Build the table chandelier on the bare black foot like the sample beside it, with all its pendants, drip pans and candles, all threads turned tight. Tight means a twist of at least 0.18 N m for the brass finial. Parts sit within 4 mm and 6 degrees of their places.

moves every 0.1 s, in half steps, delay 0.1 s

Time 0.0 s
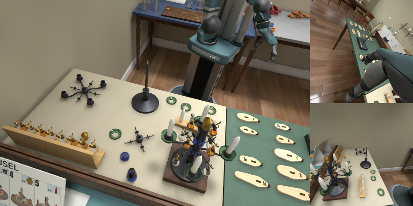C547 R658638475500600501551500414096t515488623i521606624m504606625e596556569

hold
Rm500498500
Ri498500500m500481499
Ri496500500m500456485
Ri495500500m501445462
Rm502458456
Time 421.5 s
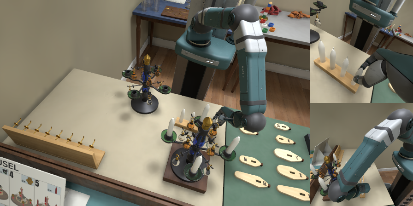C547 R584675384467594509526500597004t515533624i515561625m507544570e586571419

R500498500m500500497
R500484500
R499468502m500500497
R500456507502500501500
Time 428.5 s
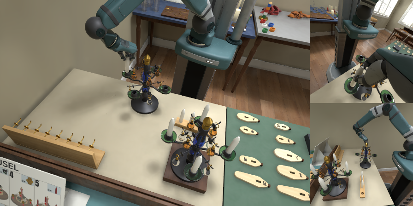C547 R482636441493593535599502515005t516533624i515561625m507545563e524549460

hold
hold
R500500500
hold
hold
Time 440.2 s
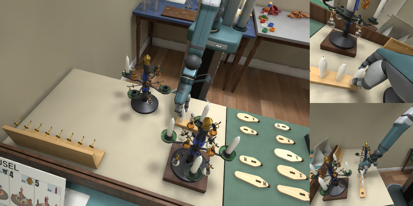C547 R550675397520597484436500423013t515527624i515567626m506544574e572552477

Rt500504500i500495500
Rt500504500i500494500
Rt500504500i501494500
Rt499504500i500496500
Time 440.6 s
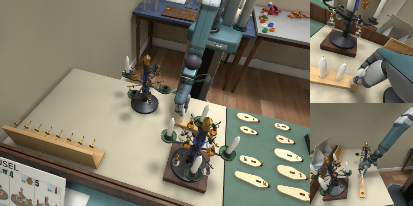C547 R550675397520597484436500423007t515531625i516561626m506544574e572552477

Rt500503499i501496498
Rt501507498i501493497m500500498
Rt501510497i501489496m500500497
Ri501490497m500500497
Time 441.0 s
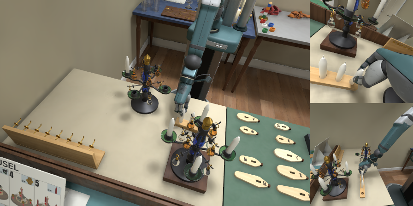C547 R550675397520597484436500423005t515531624i516560625m506544572e572552477

Rt501511497m500500497
Rm500500497
Rm500500497
hold
Rm500500497
R500492500
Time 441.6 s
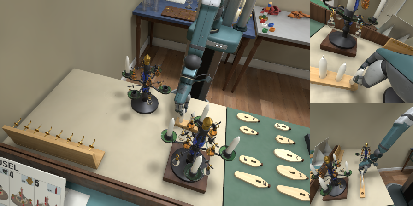C547 R550675397520597484436500423005t515532624i516560625m506544568e572552477

R500478500
R500466504499498502500m500500497
R498458511501498503500
R495448525502496504500
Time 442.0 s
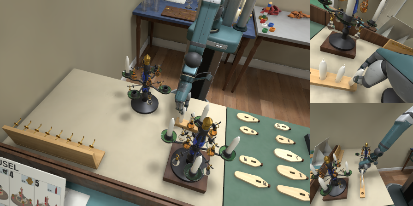C547 R550670398519597483437499422005t515532624i516560625m506544565e574548480

R492442546505494507500
R488436565508492509500
R483432573509494508500
R479428573509500505500
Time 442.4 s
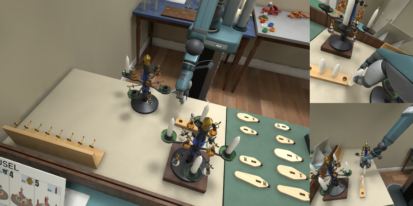C547 R548658408515598488440499420005t515532624i516560625m506544564e577537494

R474426570508506502500
R468426567508512498500
R463424564508520491500
R456428560505528487500
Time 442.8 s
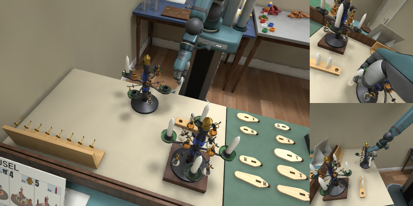C547 R543642423514599492436503423005t515532624i516560625m506544564e581529511

R450434559503532488500
R443448564499534490500
R434462571496534495500
R428480576493532500500
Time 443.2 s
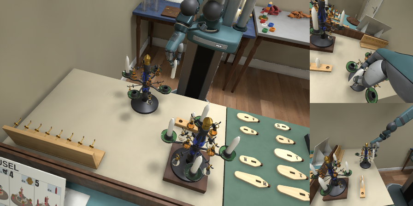C547 R533630435520597488421508440005t515532624i516560625m506544564e585526522

R428498576491528504500
R436510567491524508500
R449514553492516509500
R466512536496510507500
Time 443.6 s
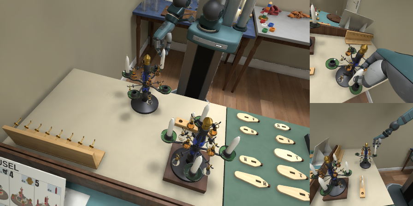C547 R520630449513597478411502455005t515532624i516560625m506544564e586525527

R483506518
hold
hold
hold
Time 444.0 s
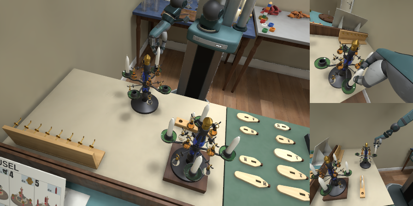C547 R517631452511597477409500458005t515532624i516560625m506544564e586525527

R497500501500502500500
R497502501
R498502499499502497500
R498504499499504497500
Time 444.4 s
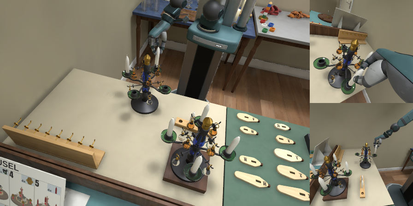C547 R516631452511597476409501459005t515532624i516560625m506544564e585525527

R497504501499504497500
hold
R499502502499502497500
R499502502499504497500
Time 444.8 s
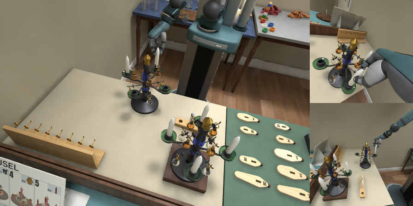C547 R516632452512596476408502461005t515532624i516560625m506544564e585525526

R497504501499504497500
hold
R497502501498504499500
R497502501499504497500
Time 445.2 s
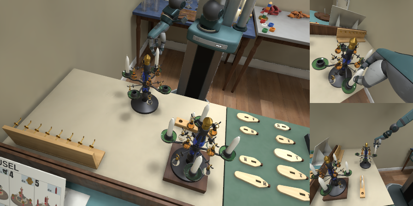C547 R516632452513596475407503463005t515532624i516560625m506544564e584525526

R499504502
R500506500
R500506500
R500506500
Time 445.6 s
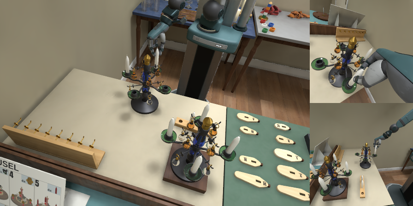C547 R516633453514596475407504464005t515532624i516560625m506544564e583526525

R500506500
R500510500
R500512500
R500512500
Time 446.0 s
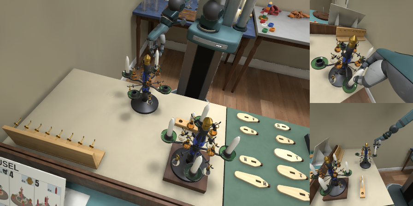C547 R516635453514596475407504464005t515532624i516560625m506544564e582526524

R500510500
R500510500
R500512500
R499512502
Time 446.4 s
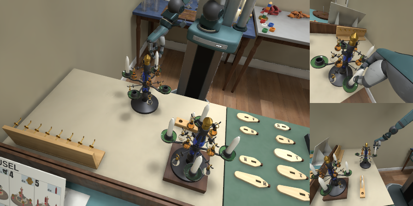C547 R516638452514596475407504464005t515532624i516560625m506544564e581526523

R499508502
R500504500
hold
hold
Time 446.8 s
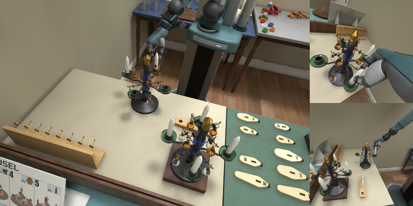C547 R516639453514596475407504464005t515532624i516560625m506544564e580526522

hold
Rt501506499i501495499
Rt501500500i500499500
Rt500498500i500502500
Rt500496500i500504500
Rt500492500i500509500m500500502
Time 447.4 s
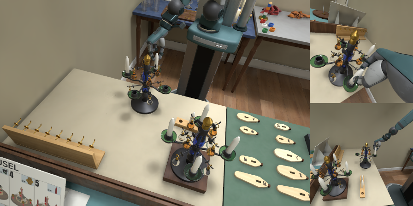C547 R516639453514596475407504464009t516529625i516562626m506544564e580526522

Rm500499505
Rt500497500m500499504
Rm500499507
Rm500500506
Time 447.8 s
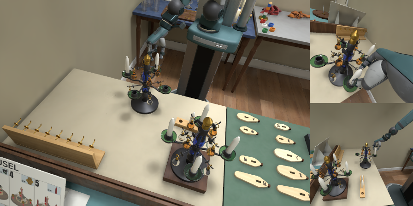C547 R516639453514596475407504464018t516524625i516570626m506543569e580526522

hold
hold
hold
Rm500500501
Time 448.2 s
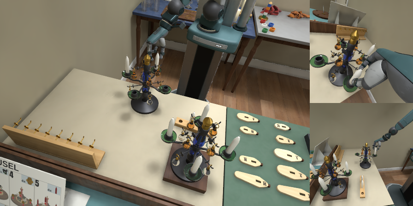C547 R516639453514596475407504464017t516524625i516570626m506543573e580526522

hold
hold
hold
hold
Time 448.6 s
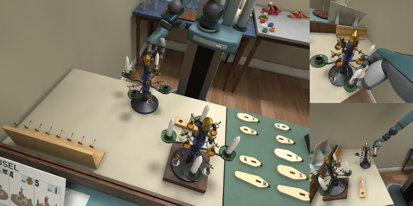C547 R516639453514596475407504464017t516524625i516570626m506543574e580526522

hold
hold
hold
hold
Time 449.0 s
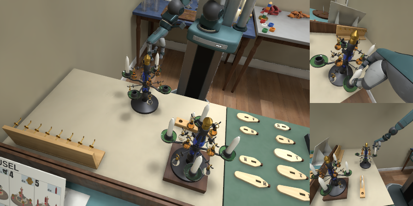C547 R516639453514596475407504464017t516524625i516570626m506543574e580526522

hold
hold
hold
R495468509500504500500t499498500i499501500
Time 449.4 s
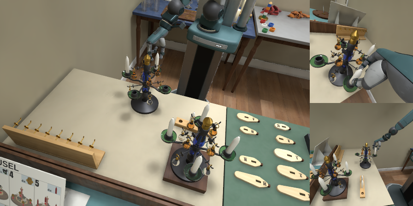C547 R516639453514596475407504464017t516524625i516570626m506543574e580526522

R497438510
R514430483501498494500
R538444446504490489500
R556470419504488486500
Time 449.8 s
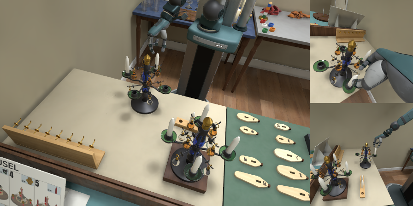C547 R519626449518595476408508463020t515522625i515571626m507543574e586525527

R567494412496490486500
R571518412489494491500
R570538414485494494500
R566556418488488497500
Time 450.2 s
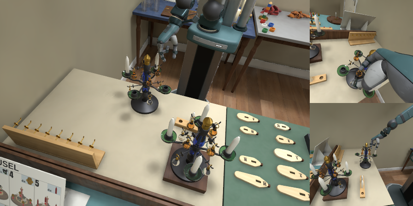C547 R532629431526593472411512457020t515522625i515571626m507543574e584526520

R562566420490484501500
R561572422494480503500
R560574424494478506500
R556576426496476507500
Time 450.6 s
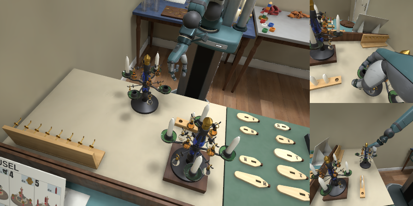C547 R545645413528592472418507443020t515522625i515571626m507543574e579531505

R555578428497474510500
R554578430497474510500
R550572434497476510500
R540558447498482508500
